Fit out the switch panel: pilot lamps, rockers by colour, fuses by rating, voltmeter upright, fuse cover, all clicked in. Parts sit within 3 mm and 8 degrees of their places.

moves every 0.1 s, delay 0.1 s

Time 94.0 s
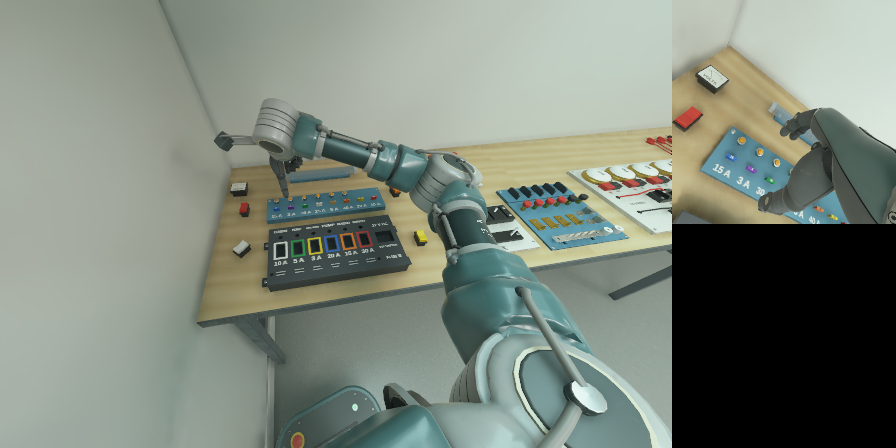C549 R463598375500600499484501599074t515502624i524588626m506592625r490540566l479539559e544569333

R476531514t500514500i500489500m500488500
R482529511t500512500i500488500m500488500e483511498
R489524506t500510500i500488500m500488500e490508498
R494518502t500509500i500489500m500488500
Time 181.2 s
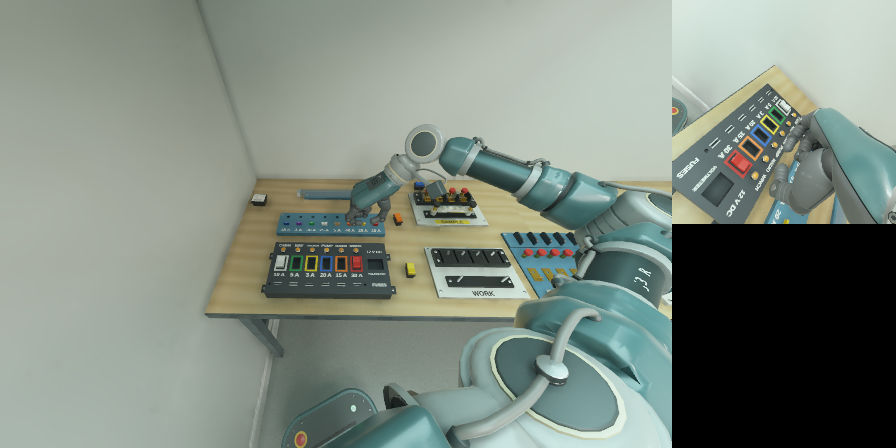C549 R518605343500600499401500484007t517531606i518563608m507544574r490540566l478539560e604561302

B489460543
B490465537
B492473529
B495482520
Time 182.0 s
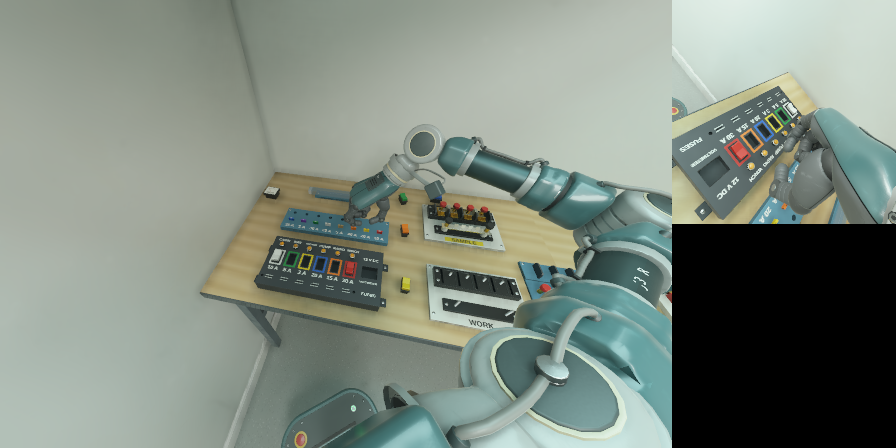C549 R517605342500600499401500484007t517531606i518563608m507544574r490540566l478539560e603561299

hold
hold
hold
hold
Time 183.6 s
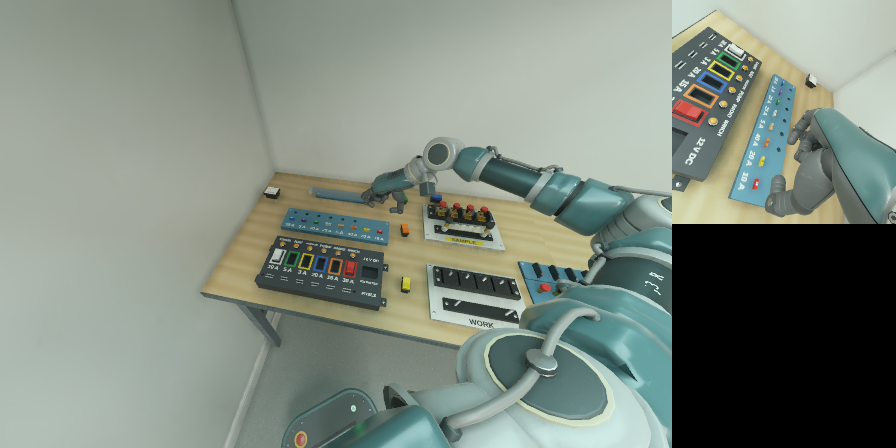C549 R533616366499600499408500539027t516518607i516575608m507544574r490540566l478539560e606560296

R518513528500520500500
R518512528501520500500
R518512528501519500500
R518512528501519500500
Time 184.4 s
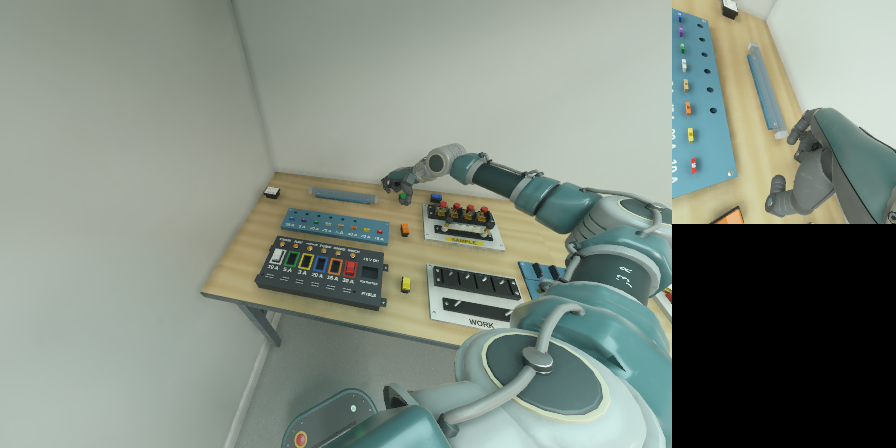C549 R550628393499600500447500585027t516518607i516575608m507544574r490540566l478539560e601566301

R518512528500520499500
R518512528501520499500e486508515
R517512528501519499500e484508516
R517512527501518499500e483510515
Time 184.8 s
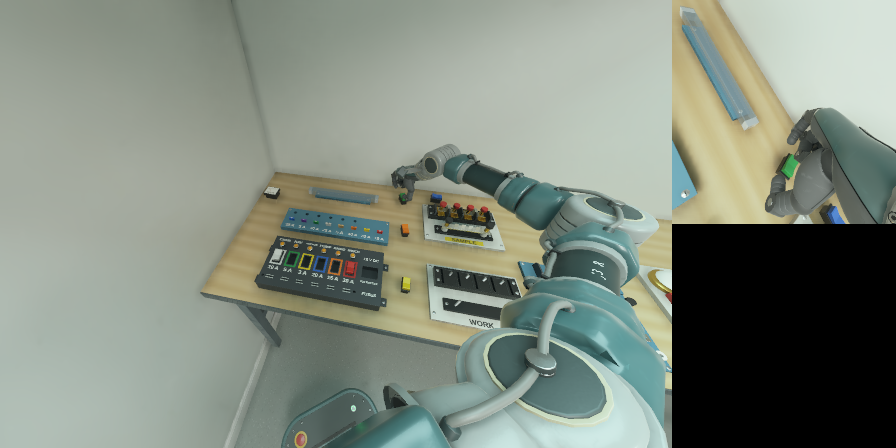C549 R558633405499600500474500597027t516518607i516575608m507544574r490540566l478539560e596569307

R515514524501517500500e482511516
R511515517501513500500
R506514510501508499500
R503509503
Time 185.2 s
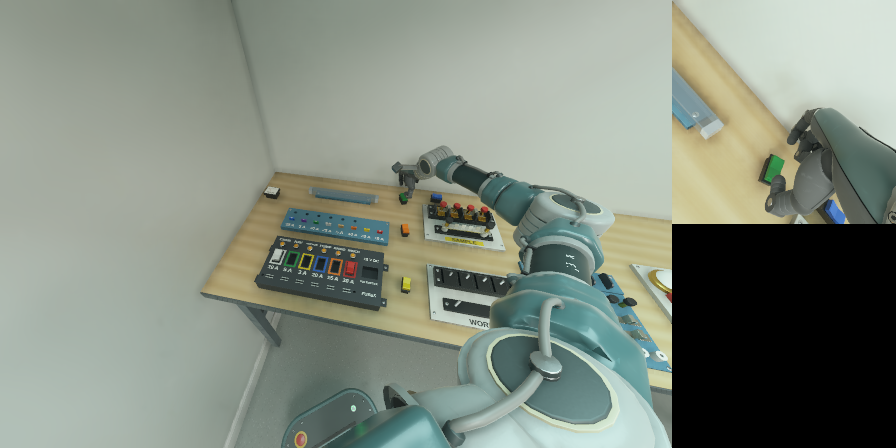C549 R563639413499600500492500600027t516518607i516575608m507544574r490540566l478539560e591572311

hold
R499499499500500500500
hold
hold
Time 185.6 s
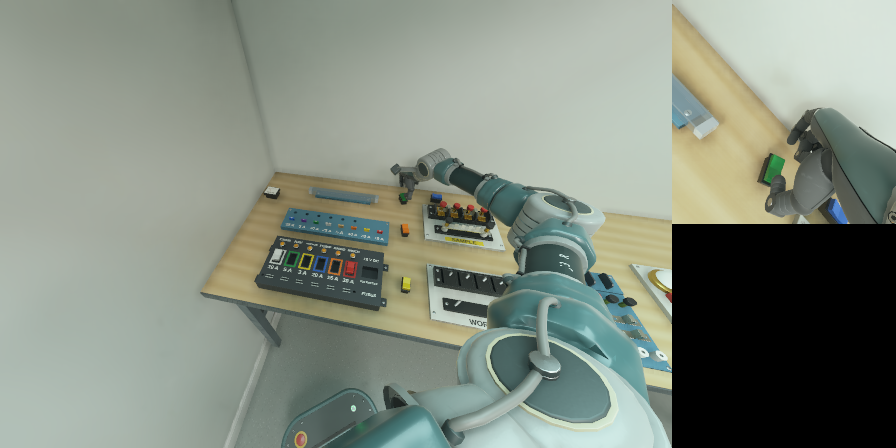C549 R564641414500600500494500600027t516518607i516575608m507544574r490540566l478539560e589574312

hold
hold
hold
R499498498
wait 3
R500493497
R501489497500498500500
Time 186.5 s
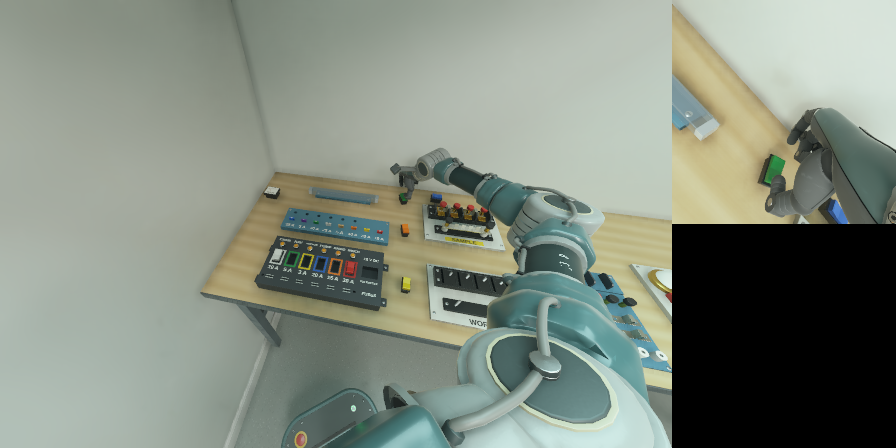C549 R564640413500600500494500600027t516518607i516575608m507544574r490540566l478539560e589573312

R503491496500496500500
R504498495500495500500
R504505495500496500500
R502510496500497500500
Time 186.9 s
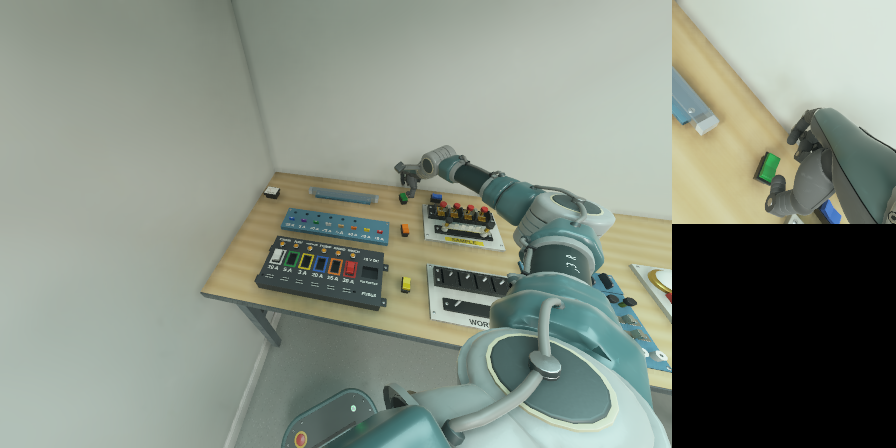C549 R565639412500600500488500599027t516518607i516575608m507544574r490540566l478539560e591572311

R500508497
hold
hold
hold
R499506499
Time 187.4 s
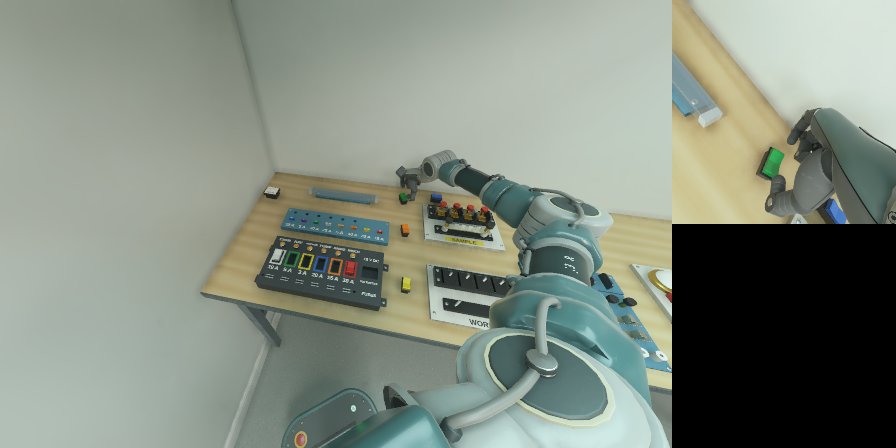C549 R565641412500600500486500599027t516518607i516575608m507544574r490540566l478539560e591573310

R499513499499501500500
R498514499
R499510499
R499505498
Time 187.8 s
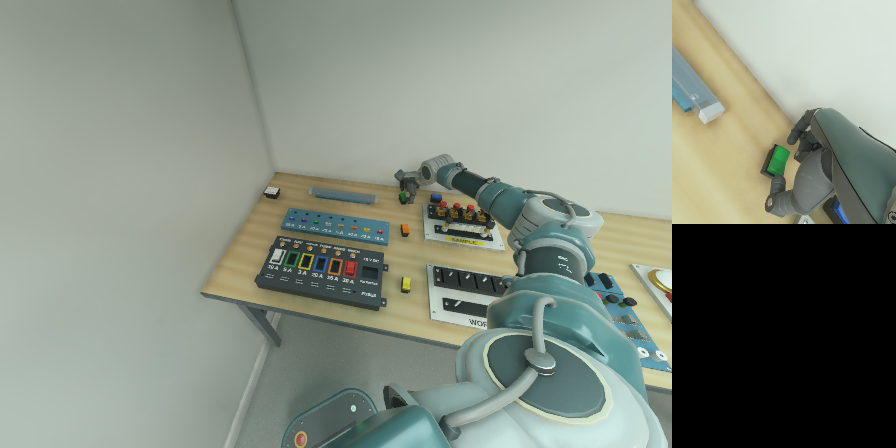C549 R565646412499600499487501599027t516518607i516575608m507544574r490540566l478539560e589575311

hold
hold
hold
Rt501505500i501495500
hold
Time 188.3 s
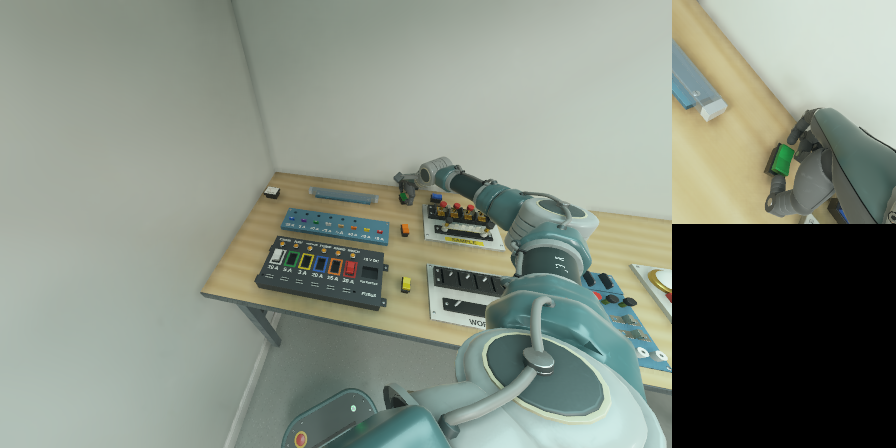C549 R565647412500600499487501599027t516518607i516575608m507544574r490540566l478539560e589576311

Rt500505500i500495500
Ri501495500
Ri501495500
Rt499498499i500498499
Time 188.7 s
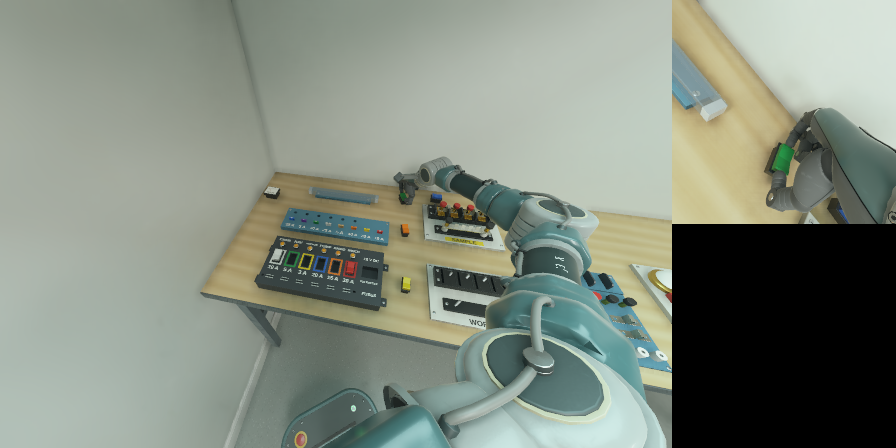C549 R565647412500600499487501599019t517523607i517570608m507544574r490540566l478539560e589576311

Rt500503498i500496497m500500498r500500498l501500498
Rt501508497i501492496m500500497r500500497
R500495498t501510498m500500497l501500497
R499488498t501511497i502489496m500500497r500500497l501500497
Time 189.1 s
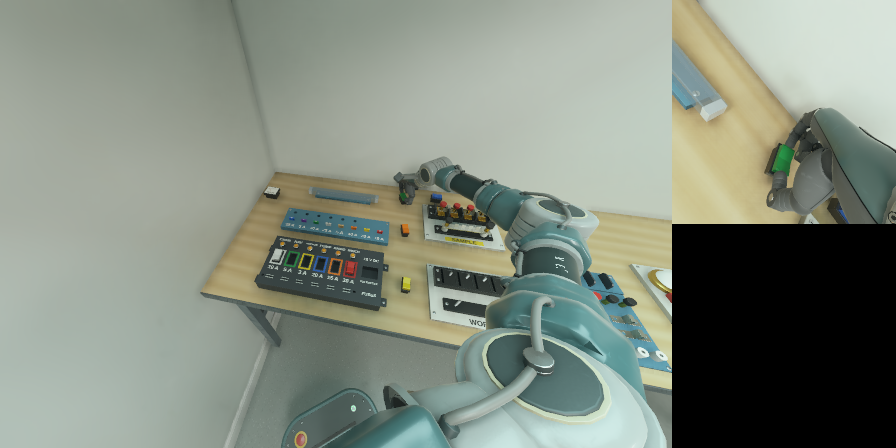C549 R565647412500600499487501599018t517523606i517568607m507544572r490540565l479539558e589576311

R498478497i502488496m500500497r500500497
R494471495m500500497r500500497l500500498
R487468490500501500500m500500497r500500497l500500498
R477472482500502500500
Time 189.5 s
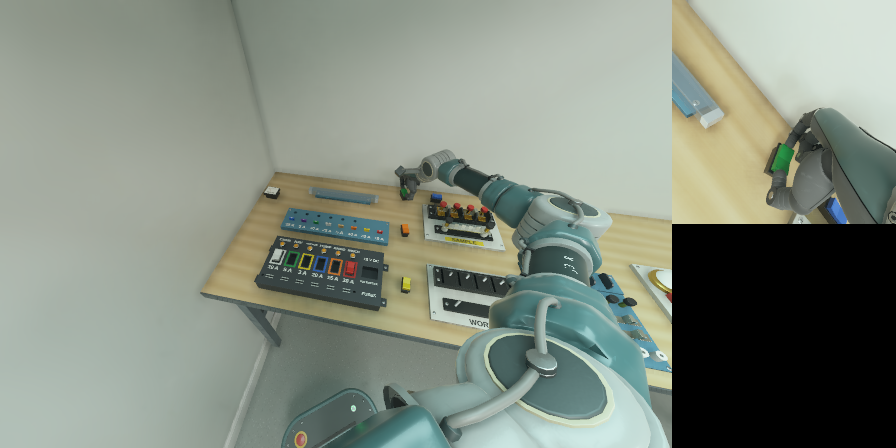C549 R564638411500600499487501599017t517524607i517568608m507544568r490540561l479539555e592571310

R467481474500503500500m500500497r500501497l500501498
R459491469500504500500
R454497465500504500500m500500497l500501498
R452499464500504500500r499501498e499500501
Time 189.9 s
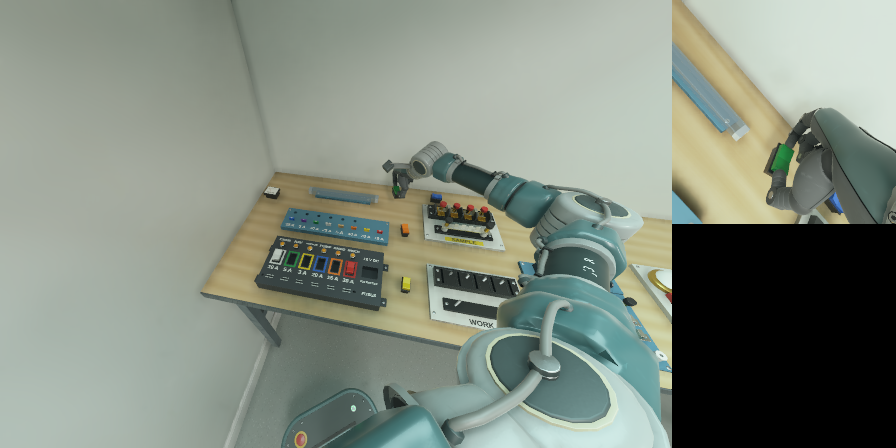C549 R549631401500600500492500600017t517524607i517568608m507544565r491541558l479540553e595570307

R452500464500505500500e496501504
R453500465499505501500m500501499r499501499l500501499
R453500465499505501500
R453499464500505500500
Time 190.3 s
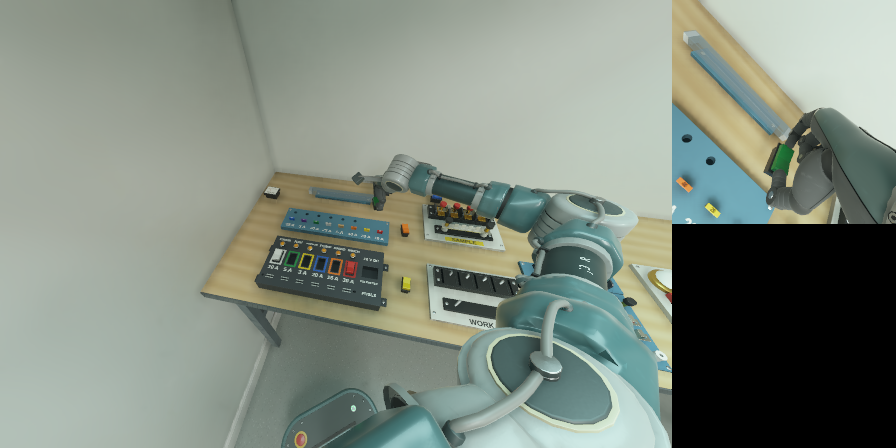C549 R532631388500600500498500600018t517524607i517568608m507544563r490542556l478541551e594570309

R453499464500504500500r500502499l500501500
R453499465500504500500
R453499465499505500500e474513517
R453499465499505500500e469513518
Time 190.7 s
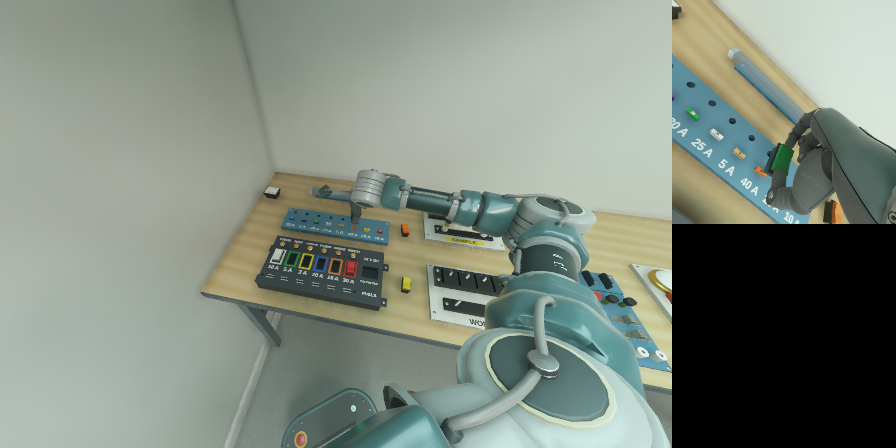C549 R513631374500600500505500600018t517524607i517568608m507545563r490543556l478542551e587576314

R453499465500504500500e466515517
R453500464500504500500e462517516
R454500465500505500500e457516516
R453499465500505500500
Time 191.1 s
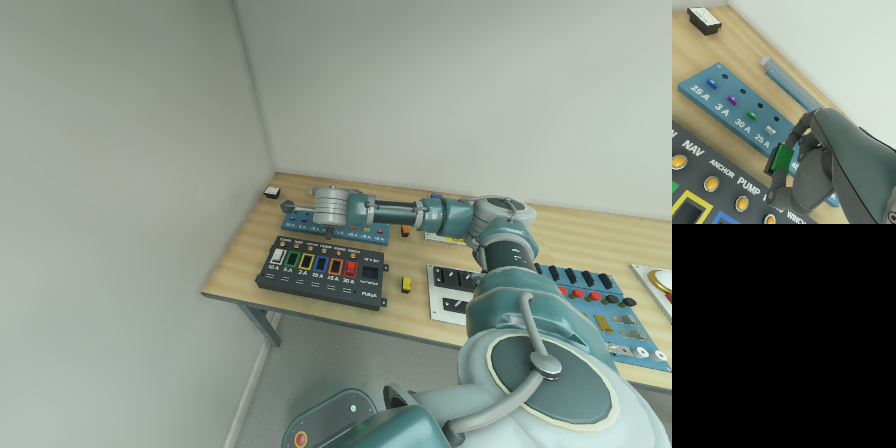C549 R491631357500600500513500599018t517524607i517568608m507545563r490543556l478542551e567584323

R455500466500504500500
R457502468500504500500
R466506474500503500500
R477511482500502500500
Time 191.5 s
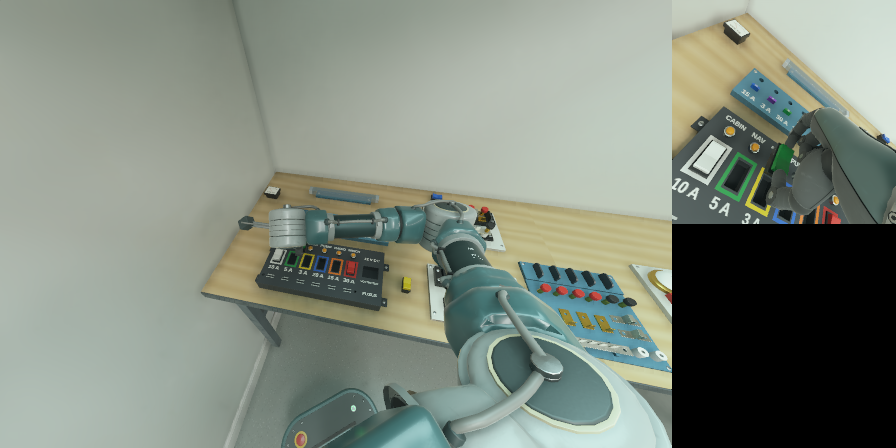C549 R473632344499600500520500598018t517524607i517568608m507545563r490543556l478542551e548591325

R489511490
R496506496
R499501498500500500500
hold
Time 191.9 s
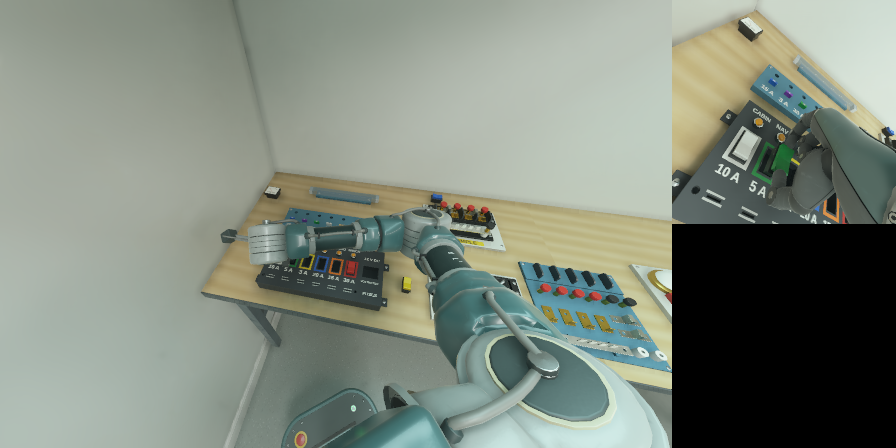C549 R468636341500600500521500598018t517524607i517568608m507545563r490543556l478542551e545594325

hold
hold
hold
R500500500
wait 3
